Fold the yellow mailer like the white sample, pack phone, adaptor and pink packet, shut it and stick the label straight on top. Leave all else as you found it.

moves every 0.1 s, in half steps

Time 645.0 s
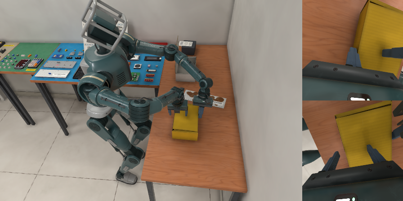C544 R520754476506598520599497483084e474672411 L554761475486592465402491517000e515691550

R496516499
R498512500
hold
R498482500
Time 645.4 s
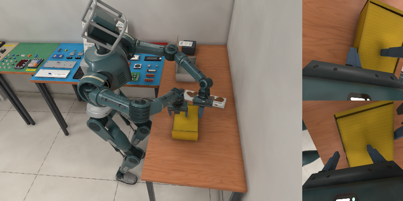C544 R520755476506598520599497483084e474673411 L554761475486592465402491517000e515691550

R498440500
R500428500e487462494
R498460500
hold
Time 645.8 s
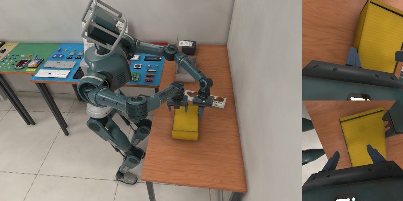C544 R519745476505598520599498483084e472667410 L554761475486592465402491517000e515692550

hold
R519498481500502502460 L510458516
R536494461498502502460 L515420535500500500538
R543492452498502502460 L499420561507500495500
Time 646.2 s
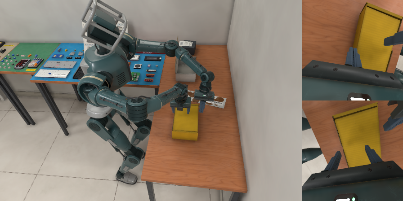C544 R524744470505598519598499482069e472668410 L556750480487593465402492516005e517687555

R541492453498504502460 L472448581515500492500e509430588
R541492453498504500460 L456468595520500491500e503430589
R541492453498502500460 L447482597523500491500
R543492454498502502460 L445488599524500489500
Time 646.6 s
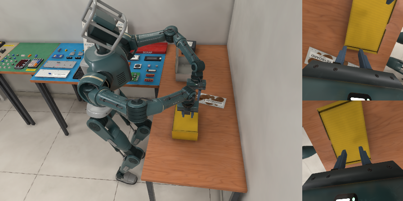C544 R534743460504598518598499480033e472670409 L547744500494598479401497515038e517673573

R543492454496504501462 L445488599524500489500
R541492453e508500511 L443488599524500489500e478450566
R541494453498504500500 L443488599523500491500e475454561
R541492453498504502500 L440490596519500493500e470462566
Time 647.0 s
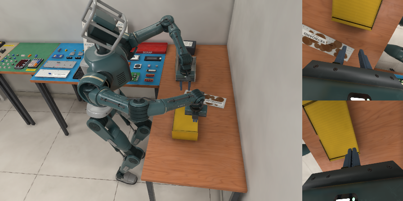C544 R543741450504599516597500477000e474671411 L534741520502600495401503515038e513663589

R541492453496502501500 L436496594515500496500e467474572
R541492453496502501500 L432500591e464490580
R539494457498504500500 L429504587504500503500e459500585
R524496473 L427504584501500504500e453510586
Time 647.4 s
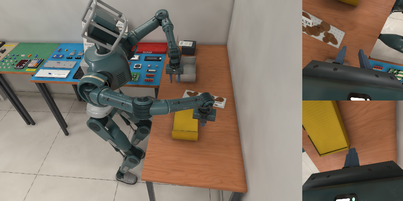C544 R551739441503599514597500475000e477673416 L519741539502600499401503515038e505659606

L427504582501500504500e446530593
L429504585e436542596
L435506588501500504500e426554592
L454506594e408562594
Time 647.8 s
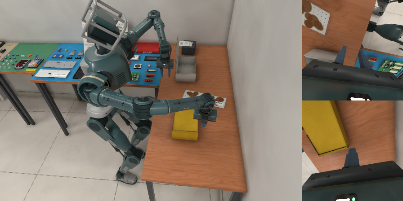C544 R551739440504599514597500475000e478673416 L505742557500600499401500515038e491668626

L471506601
L487506605
L496506609
L504506610500500498500
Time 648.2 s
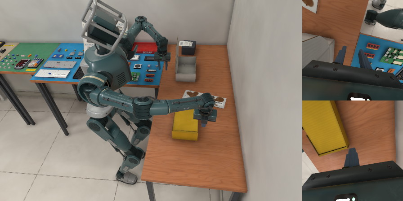C544 R551739440504599514597500475000e478673416 L502743580500600499401500515038e465683643

L512504609501500496500
L516502609
L520502610502502498500e421546503
L520502612503502496500
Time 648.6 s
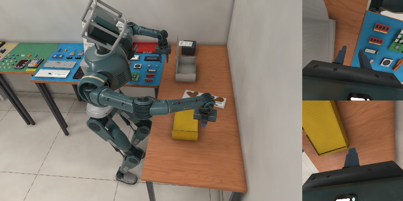C544 R551739440504599514597500475000e478673416 L505743603502600499401502516038e444695646

L520502610501500496500
L520500610
L520500610501500496500e472514496
L520500610501500494500e480516495
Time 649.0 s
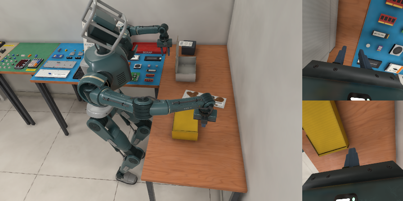C544 R551739440504599514597500475000e478673416 L508744627504600498401504515038e435699645

L521500608501498490500e482512495
L522496598501496480500e475518492
L522494586498494469500
L522492574497492463500
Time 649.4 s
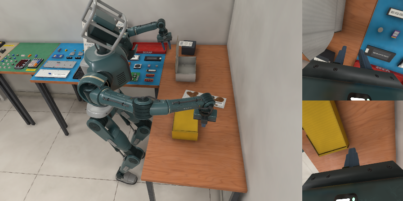C544 R551739440504599514597500475000e478673416 L512743647520598497403521512038e429703643

L522492568498490461500
L521490566498490461500e470536482
L519490565499492464500e477538480
L519490565499492464500e483538481
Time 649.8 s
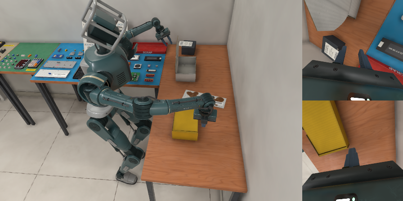C544 R551739440504599514597500475000e478673416 L516741661547588498412547505038e422710639

L521488564498492461500e490536482
L527482563500496462500e500532486
L536476558505498462500e512526490
L543472555509502463500e519524493
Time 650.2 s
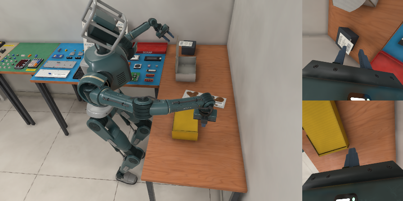C544 R551739440504599514597500475000e478673416 L523738674569572500428569504038e422717637

L545468553511504463500e527520496
L545466551511504463500e533520497
L542468546511504467500e535516497
L526480530507502479500
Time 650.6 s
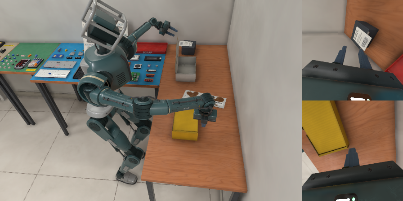C544 R551739440504599514597500475000e478673416 L532731684585553502448584512038e429721636

hold
hold
hold
hold
hold
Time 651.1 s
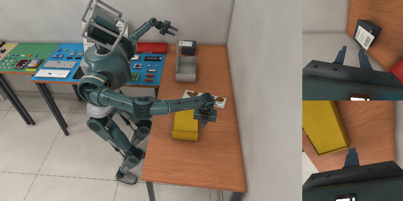C544 R551739440504599514597500475000e478673416 L532731685586551503449585513038e430722636

L497530506499500494500
L494560513498500488500
L491574517496500485500
L494572513496500485500e505530480
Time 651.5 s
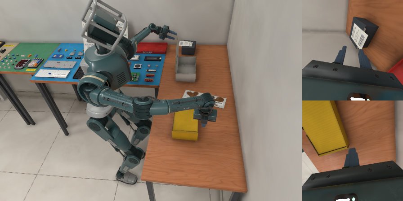C544 R551739440504599514597500475000e478673416 L531743687590544502456589511038e431727632

L500570512496498485500e513528482
L509566509496498485500e520524485
L528548500496500487500e527516492
L542530492497500490500e533510497
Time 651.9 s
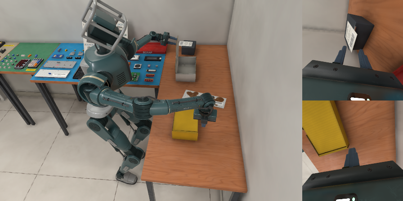C544 R551739440504599514597500475000e478673416 L535755687594534501466594508038e435732629

L544512488
L534502491
L519498497
hold
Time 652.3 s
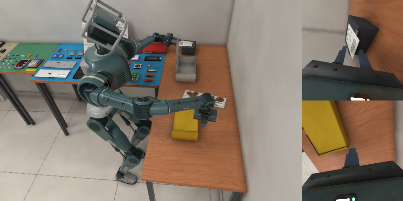C544 R551739440504599514597500475000e478673416 L541756686594533501467594508038e440733629

hold
L500500500500500500462
hold
hold
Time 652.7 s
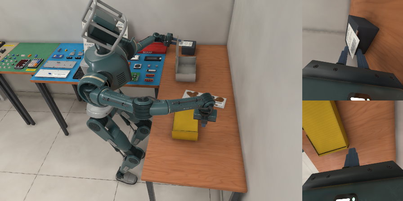C544 R551739440504599514597500475000e478673416 L541756686594533501467594508022e440733629

hold
hold
hold
L498496500
